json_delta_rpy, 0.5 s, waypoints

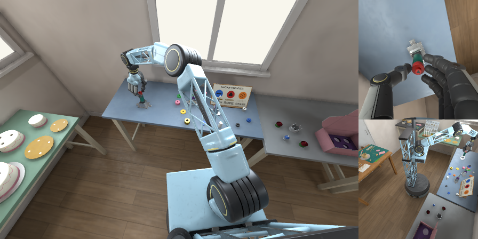R 834 411 957, -1 2 -100, -74 67 2, 32, tips 0 -29 176, 30 20 178, 0 27 179, -30 20 178. Base. Camera 13 195 1687, 58 -7 -81, -11 -99 0

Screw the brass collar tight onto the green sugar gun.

{"arm": {"position": {"x": 0.0, "y": 0.1, "z": 0.0}, "grip": 0.29, "thumb": {"thumb_x": 0.0, "thumb_y": -6.4, "thumb_z": -0.9}, "index": {"index_x": 0.0, "index_y": 11.8, "index_z": 0.0}, "middle": {"middle_x": 0.0, "middle_y": 6.0, "middle_z": -0.9}, "ring": {"ring_x": 0.0, "ring_y": 11.8, "ring_z": 0.0}}}
